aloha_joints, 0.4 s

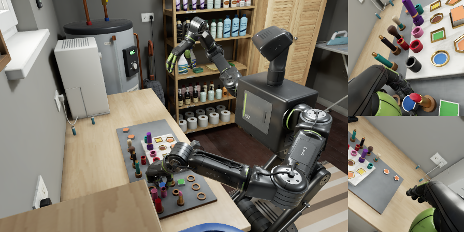R joints 53 108 4 120 114 -97 29, 289 -381 294, 0 -1 -100, 100 0 0, 96, tips 15 -12 123, 21 106 124, 4 106 125, -13 107 122, -28 104 102. L joints 85 31 -80 81 94 -60 -18, 583 56 28, 0 0 -100, -42 91 0, 23, tips 15 -26 124, 25 -63 126, 6 -64 125, -10 -41 64, -21 -39 58. Torso joints 343. Camera 786 659 674, -34 -80 -49, -91 41 -3
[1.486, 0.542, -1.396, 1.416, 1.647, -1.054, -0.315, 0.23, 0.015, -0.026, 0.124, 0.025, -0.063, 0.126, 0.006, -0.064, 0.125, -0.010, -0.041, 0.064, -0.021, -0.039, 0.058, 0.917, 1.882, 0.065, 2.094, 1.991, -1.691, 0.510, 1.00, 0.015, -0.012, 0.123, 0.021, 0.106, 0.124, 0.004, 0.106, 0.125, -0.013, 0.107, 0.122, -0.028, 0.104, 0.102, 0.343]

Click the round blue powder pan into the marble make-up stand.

[1.611, 0.544, -1.399, 1.453, 1.643, -1.113, -0.129, 0.08, 0.016, -0.039, 0.122, 0.023, -0.055, 0.123, 0.006, -0.060, 0.124, -0.010, -0.041, 0.061, -0.020, -0.040, 0.054, 0.905, 1.888, 0.076, 2.086, 1.997, -1.691, 0.507, 1.00, 0.015, -0.012, 0.123, 0.021, 0.106, 0.124, 0.004, 0.106, 0.125, -0.013, 0.107, 0.122, -0.028, 0.104, 0.102, 0.341]
